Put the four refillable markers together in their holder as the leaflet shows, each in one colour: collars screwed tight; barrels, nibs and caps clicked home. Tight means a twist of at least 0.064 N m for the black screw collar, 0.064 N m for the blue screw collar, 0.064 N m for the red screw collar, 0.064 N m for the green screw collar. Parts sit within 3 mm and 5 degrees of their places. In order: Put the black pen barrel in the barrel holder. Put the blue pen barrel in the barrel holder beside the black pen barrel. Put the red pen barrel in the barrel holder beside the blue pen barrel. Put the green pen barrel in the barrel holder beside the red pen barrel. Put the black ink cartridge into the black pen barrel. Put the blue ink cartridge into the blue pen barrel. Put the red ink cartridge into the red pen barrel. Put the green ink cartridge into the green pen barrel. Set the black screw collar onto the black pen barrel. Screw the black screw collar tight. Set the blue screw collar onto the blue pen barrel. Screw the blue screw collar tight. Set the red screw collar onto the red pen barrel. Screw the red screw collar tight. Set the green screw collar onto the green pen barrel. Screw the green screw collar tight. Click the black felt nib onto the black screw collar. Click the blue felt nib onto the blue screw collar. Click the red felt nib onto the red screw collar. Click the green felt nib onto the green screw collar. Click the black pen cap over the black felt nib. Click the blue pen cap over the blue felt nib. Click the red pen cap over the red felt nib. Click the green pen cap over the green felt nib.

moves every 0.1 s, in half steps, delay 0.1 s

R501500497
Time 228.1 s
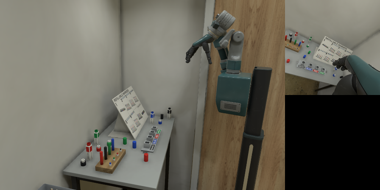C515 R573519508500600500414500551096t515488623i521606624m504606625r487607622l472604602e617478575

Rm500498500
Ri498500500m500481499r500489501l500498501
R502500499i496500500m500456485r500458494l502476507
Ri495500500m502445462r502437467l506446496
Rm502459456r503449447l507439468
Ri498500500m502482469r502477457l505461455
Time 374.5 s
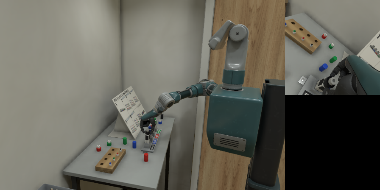C515 R507622517500600500403500525018t517523625i515567626m507545570r490542562l479541556e602565554

Rt500501500i500501500m500500501
Rt499501500i500502500m500500502r500500502l500499502
Rt499502500i499502500l500498503
Rt498500500i499503500m499500502
Rt499495500i499506500r499500502l500500502
Rm500500502
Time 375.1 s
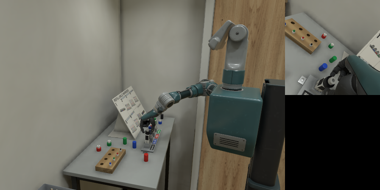C515 R507622518500600500403500525019t515523625i515570626m506545572r490542564l478539558e602565554

Rt500496500i500504500m500499501
Rm500499501r500499501
Rm500499501
R501496497
R501476502
R505456511
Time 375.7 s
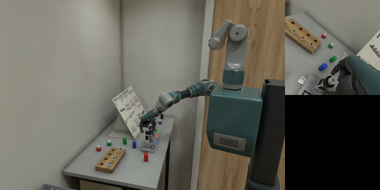C515 R507621518500600500403500525026t515519625i515575626m506543574r490541566l478539559e603564554

R515460544
R527478579
R534490601
R534492606
R531492605
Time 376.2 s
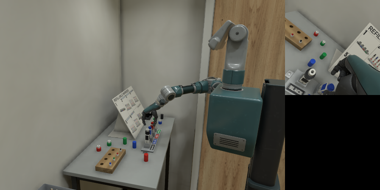C515 R512615535500600500403500525026t515519625i515575626m506543574r490541566l478539559e617560553

R531492605
R533492604
R533492604
R535492603
R534492606
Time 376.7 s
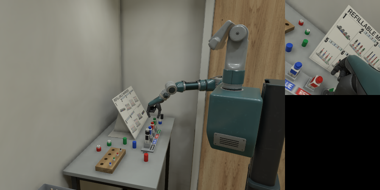C515 R520613563500600500403500525026t515519625i515575626m506543574r490541566l478539559e627559550

R534492606e506492499
R533492604
R535496603
R534506601
R531526598
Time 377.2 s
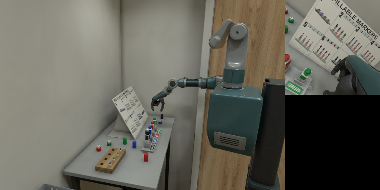C515 R530612594500600500403500525026t515519625i515575626m506543574r490541566l478539559e626558551

R528546588502500499500
R523572565e462518511
R517586543
R509578523
R504562507
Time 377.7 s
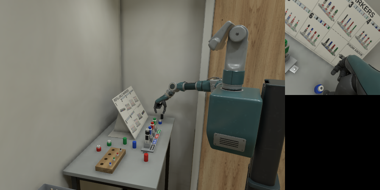C515 R535630610500600500403500525026t515519625i515575626m506543574r490541566l478539559e618563552

R502534499
hold
hold
R500498496
hold
hold
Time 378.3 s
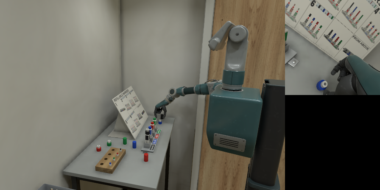C515 R535635611500600500403500525026t515519625i515575626m506543574r490541566l478539559e617565552

hold
R500496496
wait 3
R504518495
R506540494
R506550494
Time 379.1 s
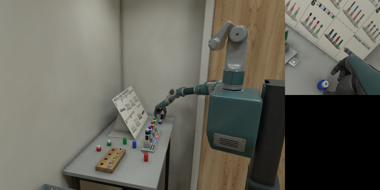C515 R535639610500600500403500525026t515519625i515575626m506543574r490541566l478539559e616566552

R502542496
R500524496
hold
hold
R502496496
hold
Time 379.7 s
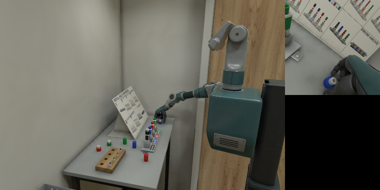C515 R535645610500600500403500525026t515519625i515575626m506543574r490541566l478539559e615568552

hold
hold
R501496497
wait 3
Rt500506500i500494500
hold
Ri500493500
Rt500505500i500493500
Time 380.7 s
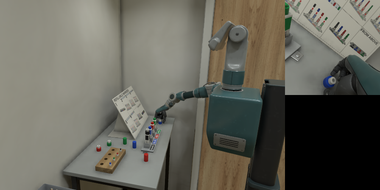C515 R536645610500600500403500525018t515524625i515569626m506543574r490541566l478539559e615568552

Rt500504500i500493500
Rt500505500i500493500
Rt500502499i500496499
Rt500507498i501492497m500500499r500500499l501500499
Rt501511497i502489496m500500497r500500497l501500497
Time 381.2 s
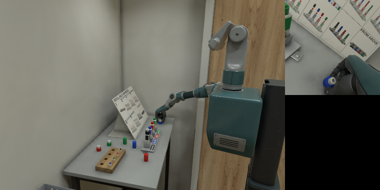C515 R536645610500600500403500525013t515526624i515564626m506543574r490541565l478539559e615568552

Rt501513497i502488497
R502484496t501513497i502489497m500500497r500500497
R501458495i502488497m500500497r500500497l501500498
R498428489t501513497i502488496m500500497l501501498
R493408481m500500497r500500497l500501498
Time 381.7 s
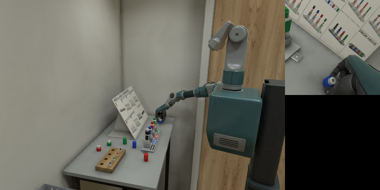C515 R536637610500600500403500525012t515527624i516563626m507544569r490540561l479540555e618566552

R488400465t501514496i501487496m500500497l500500498e525462499
R485402448t502515496i502487496m500500497r500501497l500500498
R478414429t502516495i502485495m500500497l500501498
R474434415m500500497r500501498l500501498
R470450404r500501498
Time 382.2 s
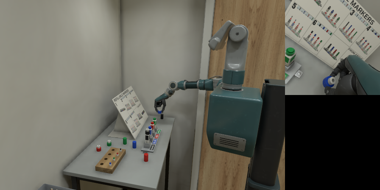C515 R532616598500600501403500525011t515528624i515563625m507544565r490541558l478541552e626558551

R467466396m500501498l500501499
R467478391
R467486391
R467486391
R466488390499500498500
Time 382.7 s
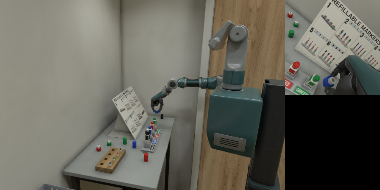C515 R523609572500600501403500525011t515528624i515563625m507545563r490542556l478542551e627557550

R466488390
R464488391
R466494394e462496511
R468506398
R476522419
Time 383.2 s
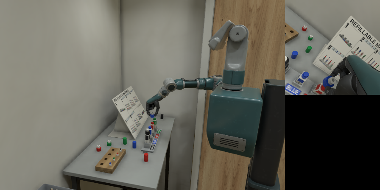C515 R514607544501600501403501525011t515528624i515563625m507545563r490542556l478542551e618557552

R486540450497498499500
R496538479
hold
hold
R501498497
